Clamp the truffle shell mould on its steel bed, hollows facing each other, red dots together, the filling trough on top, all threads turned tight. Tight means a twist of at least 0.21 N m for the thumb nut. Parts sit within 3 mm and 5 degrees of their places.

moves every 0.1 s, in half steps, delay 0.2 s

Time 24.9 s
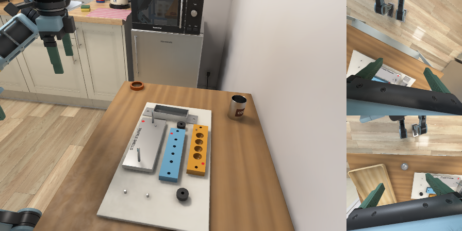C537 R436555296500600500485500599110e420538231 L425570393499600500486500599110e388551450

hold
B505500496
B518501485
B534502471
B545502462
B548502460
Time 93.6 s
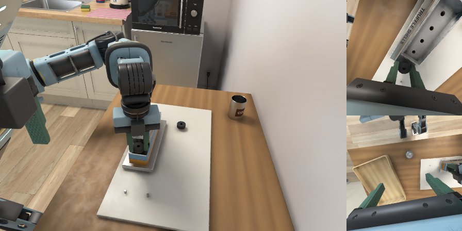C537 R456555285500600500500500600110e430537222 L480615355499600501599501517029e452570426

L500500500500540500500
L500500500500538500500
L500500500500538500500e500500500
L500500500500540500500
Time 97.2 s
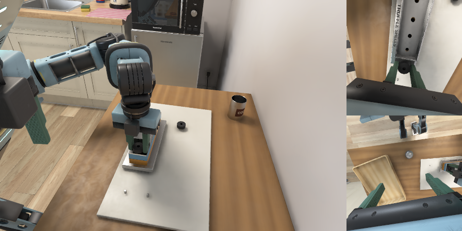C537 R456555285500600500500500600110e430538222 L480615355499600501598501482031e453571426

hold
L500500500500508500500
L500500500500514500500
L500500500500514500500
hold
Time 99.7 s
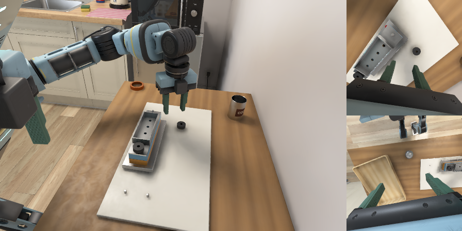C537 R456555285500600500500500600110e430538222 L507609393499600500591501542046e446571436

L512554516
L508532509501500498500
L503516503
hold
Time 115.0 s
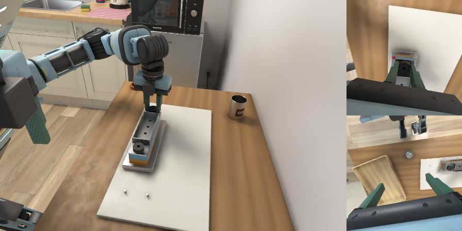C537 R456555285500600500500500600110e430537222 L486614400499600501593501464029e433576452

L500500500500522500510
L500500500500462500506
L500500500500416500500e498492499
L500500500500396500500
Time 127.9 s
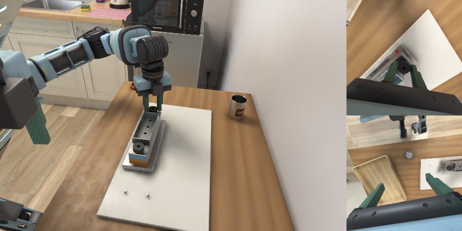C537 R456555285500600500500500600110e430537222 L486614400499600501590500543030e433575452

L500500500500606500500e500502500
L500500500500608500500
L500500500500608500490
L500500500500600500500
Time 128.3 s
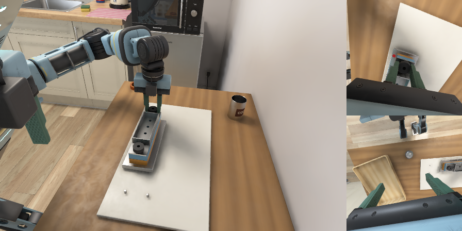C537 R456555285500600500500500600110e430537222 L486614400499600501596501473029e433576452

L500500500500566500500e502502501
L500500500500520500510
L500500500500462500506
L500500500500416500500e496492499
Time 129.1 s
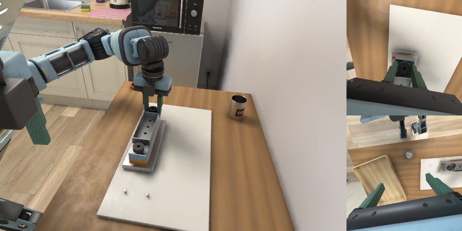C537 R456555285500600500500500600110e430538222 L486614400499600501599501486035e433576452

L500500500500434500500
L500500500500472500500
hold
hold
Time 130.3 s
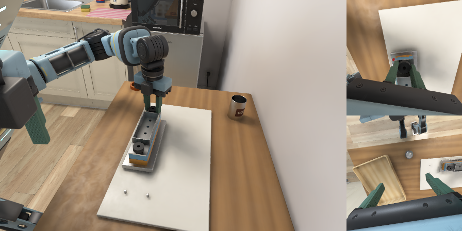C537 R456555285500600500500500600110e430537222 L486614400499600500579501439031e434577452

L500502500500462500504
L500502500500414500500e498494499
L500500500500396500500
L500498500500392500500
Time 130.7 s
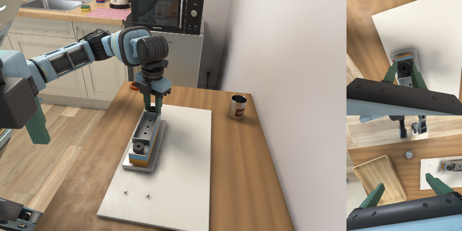C537 R456555285500600500500500600110e430537222 L486615400499600501590501457035e433577452

L500500500500392500500e498494499
L500500500500400500500
L500500500500434500500
L500500500500480500488
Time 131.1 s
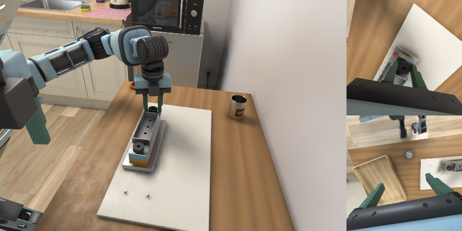C537 R456555285500600500500500600110e430537222 L486615400499600501597501526035e433576452

L500500500500538500500e501498498
L500500500500586500500
L500500500500606500500
L500500500500608500500e500502500
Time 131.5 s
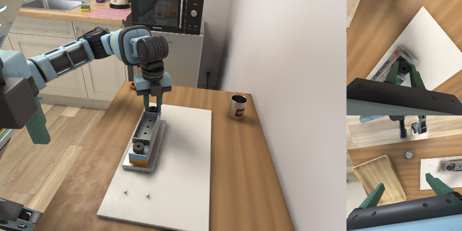C537 R456555285500600500500500600110e430537222 L486615400499600501597501524029e433575452

L500500500500608500500
L500500500500602500490
L500500500500566500500
L500500500500520500510
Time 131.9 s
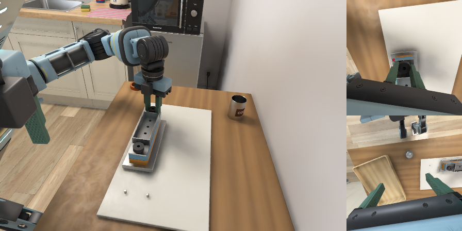C537 R456555285500600500500500600110e430538222 L486615400499600500579501438029e434577452

L500500500500462500506e498494499
L500500500500414500500
L500498500500396500500e498492499
L500500500500392500500
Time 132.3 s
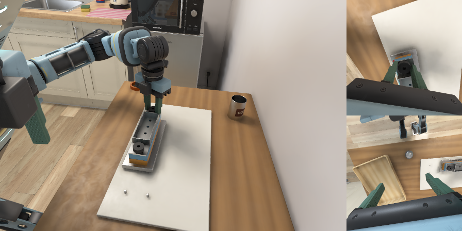C537 R456555285500600500500500600110e430538222 L486614400499600501585501448035e434577452

L500500500500392500500e498492499
L500500500500400500500
L500500500500434500500
L500500500500480500488
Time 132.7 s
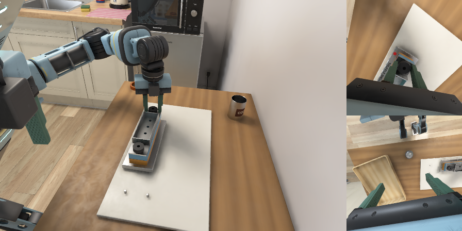C537 R456555285500600500500500600110e430538222 L486615400499600501597501526035e433576452

L500500500500538500500
L500500500500586500500e500500500
L500500500500604500500
L500500500500608500500
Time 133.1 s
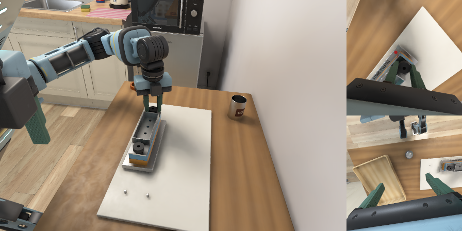C537 R456555285500600500500500600110e430538222 L486615400499600501599501513031e433576452

L500500500500608500500e502506499
L500500500500600500500
L500500500500566500500
L500500500500520500510
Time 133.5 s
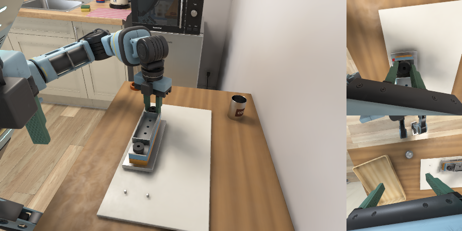C537 R456555285500600500500500600110e430537222 L486615400499600500579501439031e433577452

L500500500500462500504
L500500500500416500500e499492498
L500500500499396502500
L500500500500392500500
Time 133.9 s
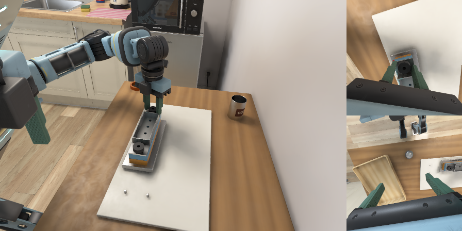C537 R456555285500600500500500600110e430537222 L486615400499600500585501448035e434577452

L500502500500392500500e496490501
L500500500500400500500
L500498500500434500500
L500500500500480500488
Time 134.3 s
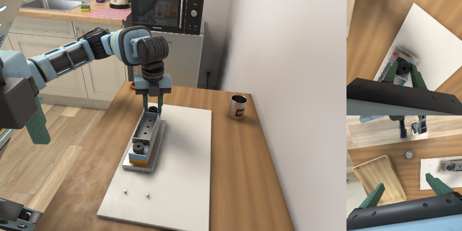C537 R456555285500600500500500600110e430537222 L486615400499600500594501534035e433575452

L500500500500538500500
L500500500500586500500
L500500500500604500500e500504500
L500500500500606500500
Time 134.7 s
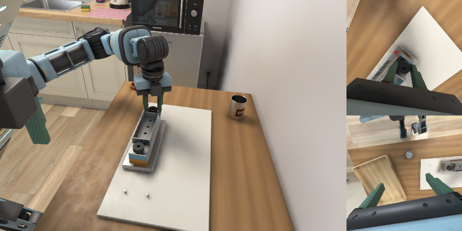C537 R456555285500600500500500600110e430537222 L486615400499600500597501523035e433576452

L500500500500608500500
L500500500500602500500e500504500
L500500500500566500500
L500500500500528500500
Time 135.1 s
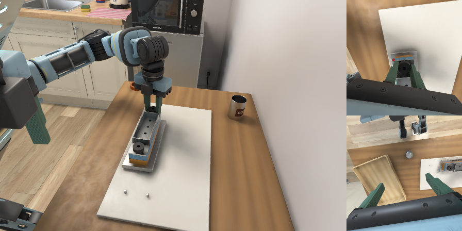C537 R456555285500600500500500600110e430537222 L486615400499600500579501439030e434577452

L500500500500508500490
hold
hold
L500500500500454500510
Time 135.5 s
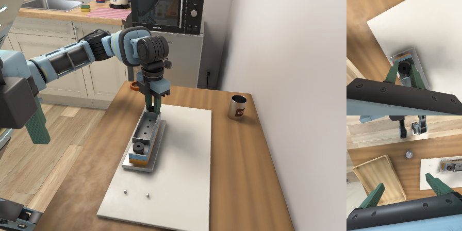C537 R456555285500600500500500600110e430537222 L486615400499600500570501429030e434577452

L500500500500408500505e499492498
L500500500500392500500
L500498500500392500500
L500500500500392500500e498492499
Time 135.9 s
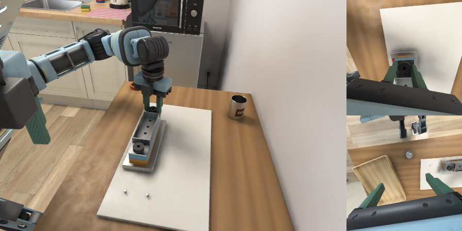C537 R456555285500600500500500600110e430538222 L486615400499600501594501466035e434577452

L500500500500400500500
L500500500500434500500
L500500500500480500488
L500500500500538500500
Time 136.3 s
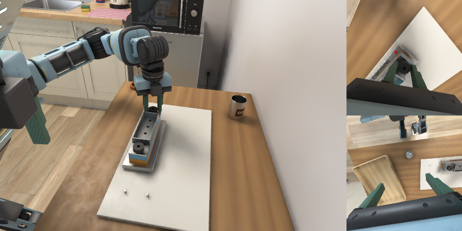C537 R456555285500600500500500600110e430538222 L486615400499600500592501540035e433575452

L500500500500584500500e500500500
L500500500500604500500
L500500500500608500500
L500500500500608500500
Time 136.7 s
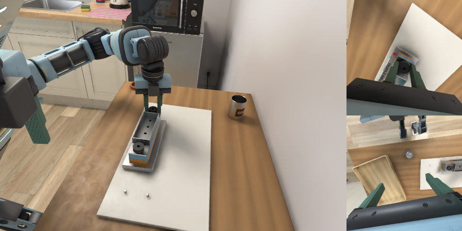C537 R456555285500600500500500600110e430537222 L486615400499600500600501494031e433576452

L500500500500600500490e502504501
L500500500500566500500
L500500500500522500510
L500500500500462500504
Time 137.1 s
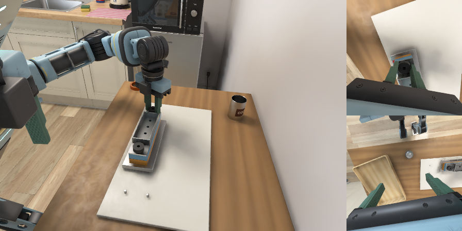C537 R456555285500600500500500600110e430537222 L486615400499600500575501434031e434577452

Re499500502 L500500500500414500500e498492499
L500500500500396500500
L500498500500392500500
L500500500500392500500e498492499
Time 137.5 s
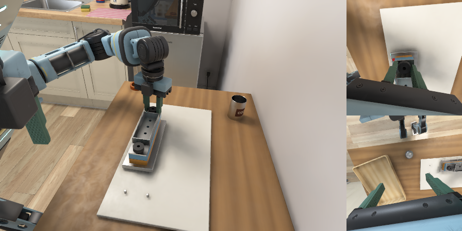C537 R456555285500600500500500600110e430537222 L486615400499600500597501476035e433576452

L500500500500400500500
L500500500500436500500
L500500500500480500488
L500500500500538500500
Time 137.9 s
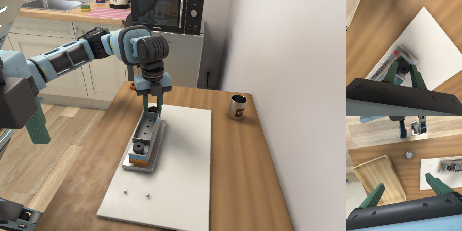C537 R456555285500600500500500600110e430537222 L486615400499600500592501540035e433575452

L500500500500584500500e500502500
L500500500500604500500
L500500500500608500500
L500500500500608500490e502504499
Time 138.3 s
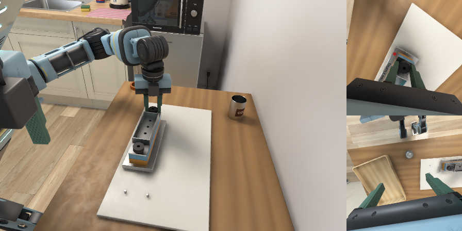C537 R456555285500600500500500600110e430538222 L486615400499600500600501493030e433576452

L500500500500600500500
L500500500500566500500
L500500500500520500510
L500500500500462500505
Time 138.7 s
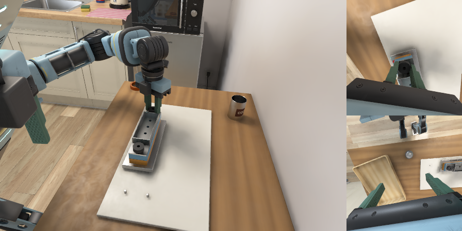C537 R456555285500600500500500600110e430537222 L486615400499600500573501432030e434577452

L500500500500416500500e498492499
L500500500500396500500
L500500500500392500500
Re499502502 L500502500500394500500e498492499
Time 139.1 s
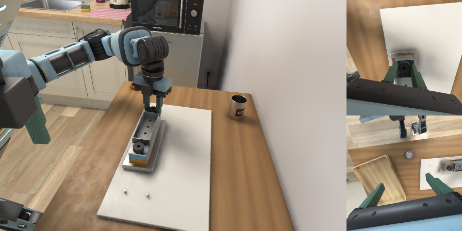C537 R456555285500600500500500600110e430537222 L486615400499600500594501466035e434577452

L500500500500400500500
L500498500500434500500
L500500500500480500488
L500500500500538500500
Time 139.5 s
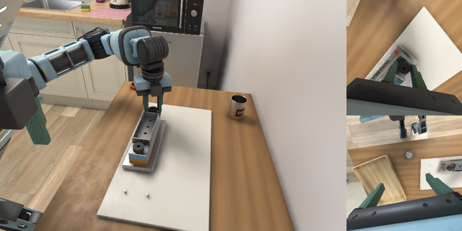C537 R456555285500600500500500600110e430537222 L486615400499600501592500540035e433575452

L500500500499584502500e500502500
L500500500500604500500
L500500500500608500500
L500500500500608500490e500504500
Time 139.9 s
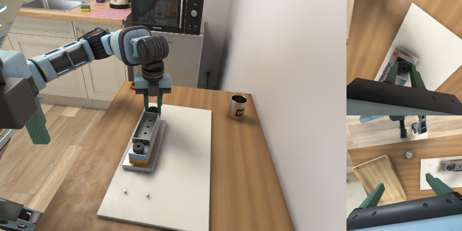C537 R456555285500600500500500600110e430537222 L486615400499600500600501504031e433576452

L500500500500600500500
L500500500500566500500
L500500500500522500510
L500500500500462500505
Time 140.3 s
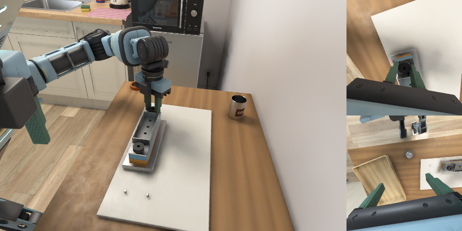C537 R456555285500600500500500600110e430537222 L486615400499600500575501434030e434577452

L500500500500414500500e499490498
L500500500500396500500
L500500500500392500500
L500502500500392500500e498492499
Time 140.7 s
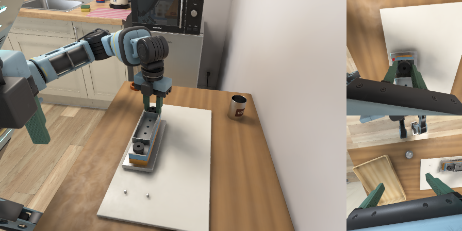C537 R456555285500600500500500600110e430537222 L486615400499600500597501476035e433576452

L500500500500398500500
L500498500500436500500
L500500500500472500500
hold
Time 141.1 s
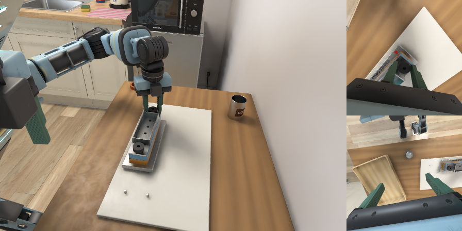C537 R456555285500600500500500600110e430537222 L486615400499600501592501540035e433575452

hold
hold
L500500500500504500485
L500500500500510500500
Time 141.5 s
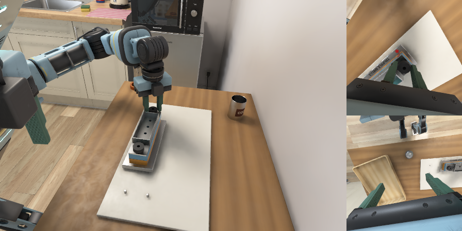C537 R456555285500600500500500600110e430537222 L486615400499600501589500546035e433575452

L500500500500522500500
L500500500500532500500
L500500500500538500500
L500500500500540500500
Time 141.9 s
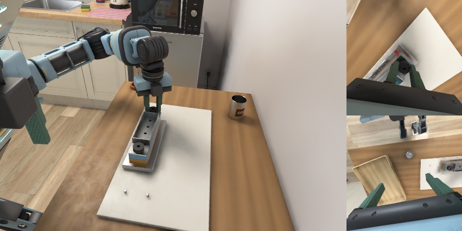C537 R456555285500600500500500600110e430537222 L486615400499600501594501535029e433576452

L500500500500540500500
L500500500500538500500e501496498
L500500500500538500500
L500500500500540500500
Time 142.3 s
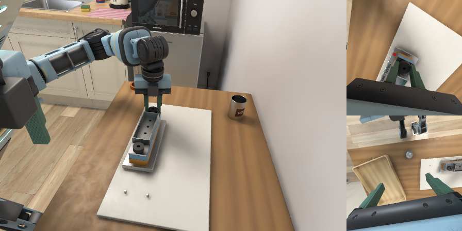C537 R456555285500600500500500600110e430537222 L486615400499600500600501502029e433576452

L500500500500540500500
L500500500500538500500
L500500500500538500500
L500500500500540500500
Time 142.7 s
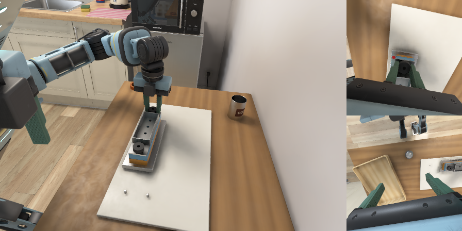C537 R456555285500600500500500600110e430537222 L486615400499600500596501472029e433577452

L500500500500540500500e501498498
L500500500500538500500
L500500500500538500500
L500500500500538500500
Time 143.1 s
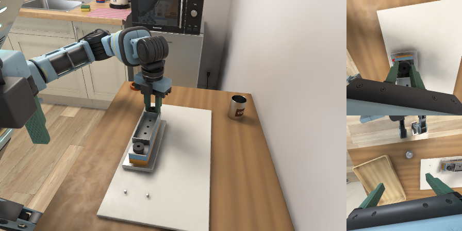C537 R456555285500600500500500600110e430537222 L486615400499600500584501445029e433577452

L500500500500526500500
L500500500500506500510
L500500500500460500506e497492497
L500500500500416500500
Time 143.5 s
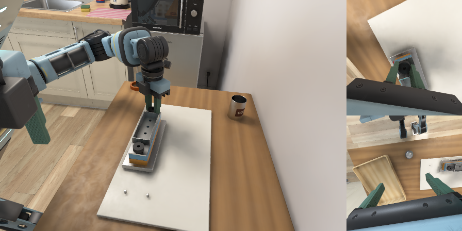C537 R456555285500600500500500600110e430537222 L486615400499600500573501431030e434578452

L500498500500396500500
L500500500500394500500e498494499
L500500500500392500500
L500500500500400500500
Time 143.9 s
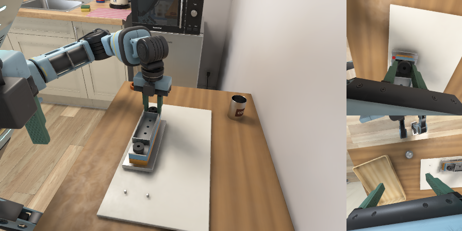C537 R456555285500600500500500600110e430537222 L486615400499600500599501486035e433577452

L500500500500434500500
L500500500500472500485
L500500500500496500500
L500500500500508500500
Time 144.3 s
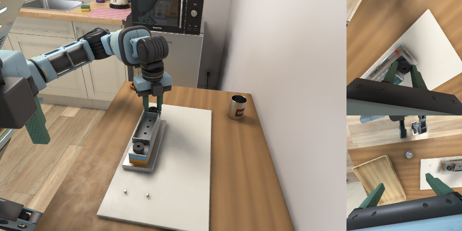C537 R456555285500600500500500600110e430537222 L486615400499600501590500544033e433576452

L500500500499522502500e501494498
L500500500499532502500
L500500500500528500500
L500500500500520500500
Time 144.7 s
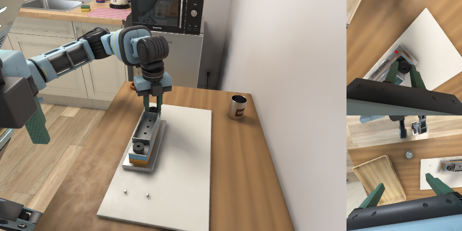C537 R456555285500600500500500600110e430537222 L486615400499600501594501533031e433575452

L500500500500516500500
L500500500500498500500
hold
L500500500500496500500
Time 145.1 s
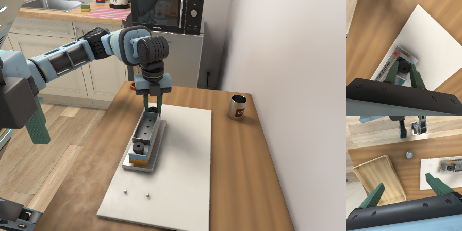C537 R456555285500600500500500600110e430537222 L486615400499600501597501525031e433576452

hold
hold
L500500500500508500500
L500500500500516500500
hold
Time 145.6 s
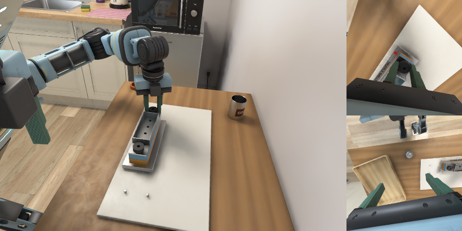C537 R456555285500600500500500600110e430537222 L486615400499600501597501526031e433576452

L500500500500506500500
hold
hold
L500500500500518500500
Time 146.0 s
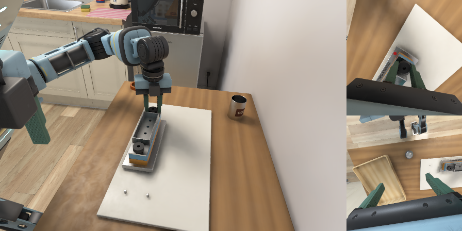C537 R456555285500600500500500600110e430537222 L486615400499600501598501519031e433576452

L500500500500536500500
L500500500500542500500
L500500500500542500500
L500500500500542500500e498494499
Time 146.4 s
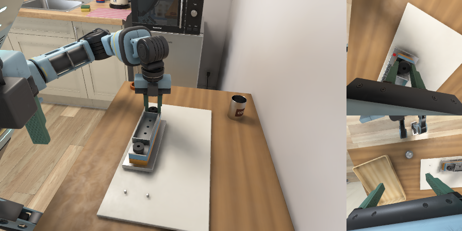C537 R456555285500600500500500600110e430537222 L486615400499600501600501498030e434577452

L500500500500542500500
L500500500500542500500
L500500500500540500500
L500500500500532500500
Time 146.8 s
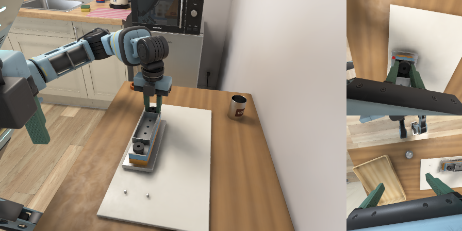C537 R456555285500600500500500600110e430537222 L486615400499600501596501472029e433576452

L501500498500524500500
L500500500500498500500
hold
hold
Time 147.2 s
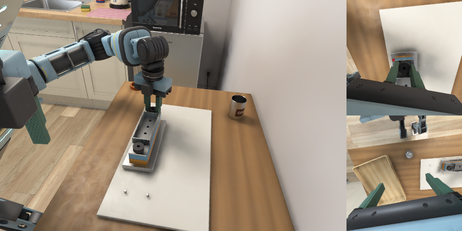C537 R456555285500600500500500600110e430537222 L486615400499600501590501457029e434577452

hold
hold
L500500500500496500510
L500500500500496500507
hold
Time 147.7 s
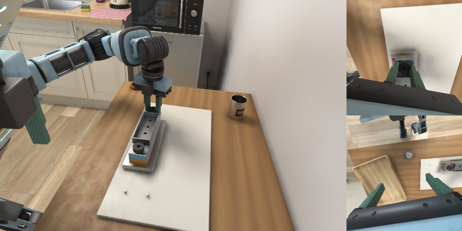C537 R456555285500600500500500600110e430537222 L486615400499600501591501458029e434577452

hold
L500498500
L500488500
L500472500500500500540
